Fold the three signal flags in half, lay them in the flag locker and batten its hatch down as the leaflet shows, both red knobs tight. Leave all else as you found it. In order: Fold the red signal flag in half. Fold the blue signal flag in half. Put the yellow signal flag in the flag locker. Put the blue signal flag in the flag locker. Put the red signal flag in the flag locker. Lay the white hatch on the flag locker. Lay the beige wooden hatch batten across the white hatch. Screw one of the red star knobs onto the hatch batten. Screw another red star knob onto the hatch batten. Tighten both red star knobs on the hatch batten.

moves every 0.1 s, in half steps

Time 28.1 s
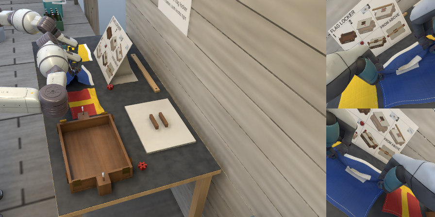C539 R385741630500600500594500535000t519548651i525566653m509555578e395702512 L372741672501600500406501465000t520456652i530439653m509444579e244701716

R500486502 L500484500i499516493
hold
R500500500
Lt506480494i503518493
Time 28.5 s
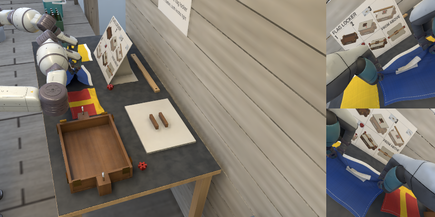C539 R385739630500600500594500535000t519548651i525566653m509555578e395701512 L372739672500600500406500465000t518456652i526438654m509444579e245701716

hold
hold
Lt506478493i503518492
hold
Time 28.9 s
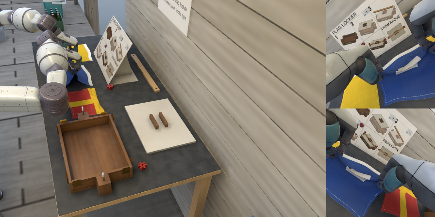C539 R385739630500600500594500535000t519548651i525566653m509555578e395701512 L372739672500600500406500465000t519456653i528440654m509444579e245701716

hold
Li501518492
hold
hold
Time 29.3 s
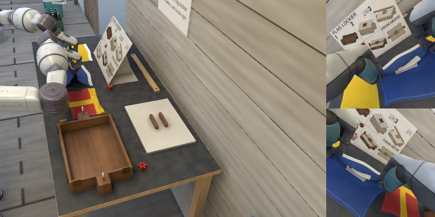C539 R385739630500600500594500535000t519548651i525566653m509555578e395701512 L372739672500600500406501465000t517455653i526439654m509444579e245701716

R483480494 L483480494t507478493
R464456487e502458500 L466458487i504519492
R444434480e500422500 L446434480e466472503
R436424475e497386496 L434424475t507477493i504521491e458470502
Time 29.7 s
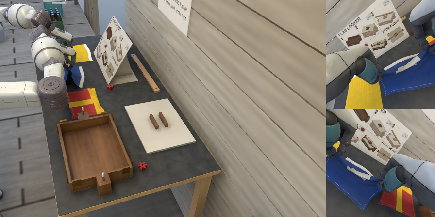C539 R377729627500600501594499535000t519548651i525566653m509555578e395693512 L364729669501600501406501465000t517456653i526439654m509444579e240698716

R431418474e489366496 L431416474t507476492e460470502
R440426477e483372494 L438426477e468478501
R483472492e485414492 L481472493e496488499
R530522510498502502500 L530524512
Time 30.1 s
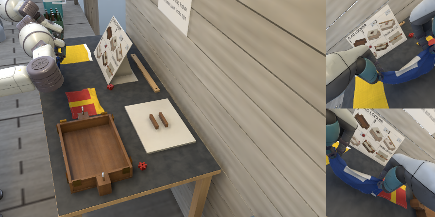C539 R369719624501600500594499535000t519548651i525566653m509555578e393669510 L355719666501600501406501465000t517456653i526440654m509444579e234693716

R562558521 L564560523
R573570526 L573570528
R571568526 L569570526
R566564525 L564566525
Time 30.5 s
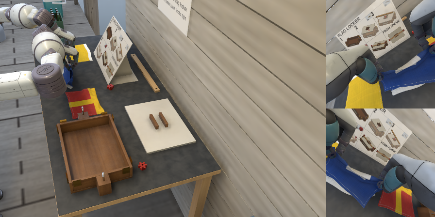C539 R383733629499600499594501534000t519548651i525566653m509555578e394676510 L370733672500600500406500465000t517456653i526440654m509444579e243698716

R566564525 L567566527e544522496
R569568526 L569568526e546522493
R571570526 L569570526e544524494
R566564525 L564566525
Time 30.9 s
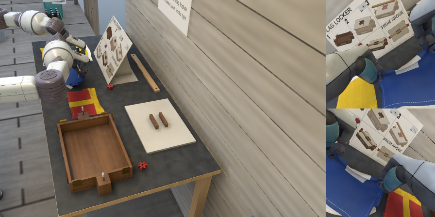C539 R396745634499600499594501534000t519548651i525566653m509555578e395684512 L383745676499600500406499465000t517456653i526440654m509444579e253703715

R551554519 L551554519
R538536513 L537538515
R519518505 L519518507
hold
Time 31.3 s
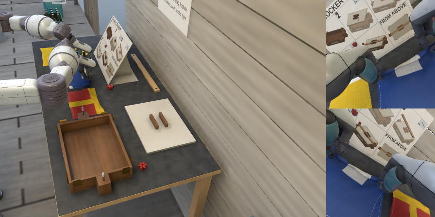C539 R404754637499600500594501534000t519548651i525566653m509555578e395689514 L391754679500600500406500465000t517456653i526440654m509444579e259706714

R500498500 L500500500
hold
hold
hold
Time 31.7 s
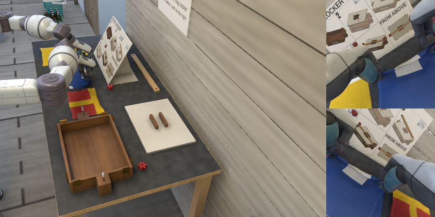C539 R404753637500600500594500534000t519548651i525566653m509555578e395689513 L391754679500600500406500465000t517456653i526440654m509444579e258707714

R500498500t504512496i502488495m500500501 L500498500t506480493i503516493m500501501
R500496500t503497500i500504500m500499506 L500496500t505497498i499496500m500502506
Rt502479502i497521502m500499512 L500496500t505518500i497476502m500499508
Rt502473502i497524502m500500508 Lt505525501i496467501m500501511
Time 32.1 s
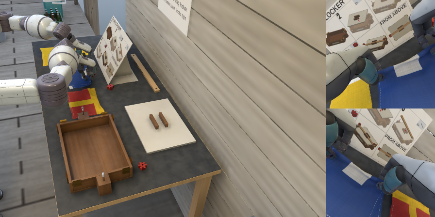C539 R404753637500600500594500534009t521537653i524578655m509554587e395689513 L391753679500600500406501465007t521463653i524427655m509444586e258706714

Rt501477501i497525501m500500504 Lt502524501i496470500m500501509
Rt500489500i498513499m500500503 Lt500512500i498484499m500502505
Rt500496500i499506500 Lt500503500m500500502
R500496500i500501500m500500504 L500496500i500499500
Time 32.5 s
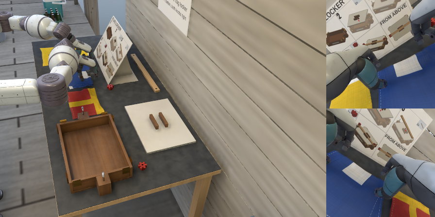C539 R404753637500600500594500534035t521520653i521596655m509554591e395689513 L391753679500600500406501465035t521480653i521404655m509446593e258706714

R500476502 L498476500
R495456507 L495456507
R472452530 L472450532e467478507
R448462560 L447458562e431474512
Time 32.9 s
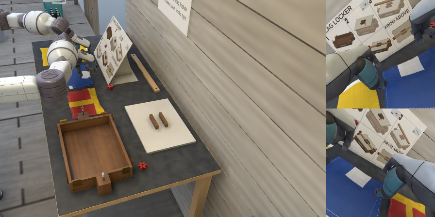C539 R401745641500600500594500534035t521520653i522596655m509554593e394685516 L388745683500600501406501465035t521480653i521404655m509446593e256704714

R431474583 L426474588e407478512
R427486592 L419490595e398482509
R427492592 L419492597
R426496590 L421492595
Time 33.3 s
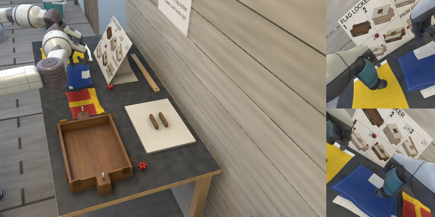C539 R386742660499600500594501534035t521520653i522596655m509554593e389683536 L371742704501600501406501465035t521480653i521404655m509446593e235700716

R426492590502498498500 L421492595
R424492590 L419492595
R424492590 L419494597
R428492587 L421492595
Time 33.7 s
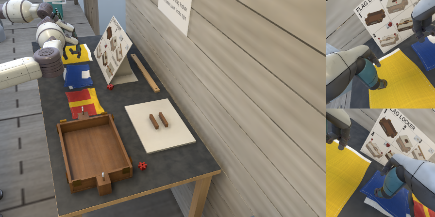C539 R370740679500600500594500535035t521520653i522596655m509554593e380682557 L354740724501600500406501465035t521480653i521404655m509446593e216697714

R433494581 L428494585
R442494571 L436494576
R454496555 L452494558
R469496539 L465498539
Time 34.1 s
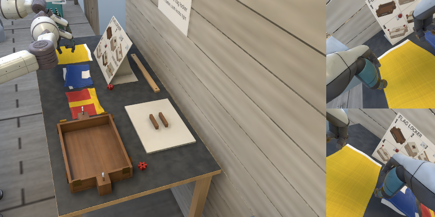C539 R358739693500600500594500535035t521520653i522596655m509554593e369682573 L342739739501600500406501465035t521480653i521404655m509446593e205695712

R485498520 L483500521
hold
hold
hold
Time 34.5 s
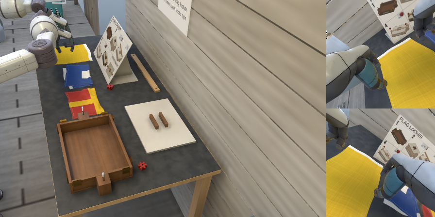C539 R357739695500600500594500535035t521520653i522596655m509554593e367681575 L340739740500600500406501465035t521480653i521404655m509446593e203695711

R500518502 L500516500
R499536506 L500534500
R499548510 L502548502
R499550510 L504548501
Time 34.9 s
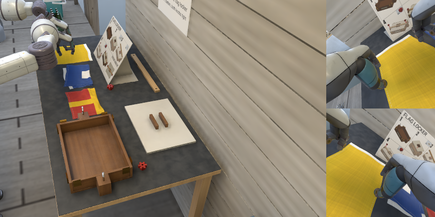C539 R357746696500600500594500535035t521520653i522596655m509554593e367685576 L341747740500600500406500465035t521480653i521404655m509446593e203695711

R499550508 L502548502
R499548508e495544509 L502544500
R499538508e497550505 L502538500
R499530506e497542505 L502528500
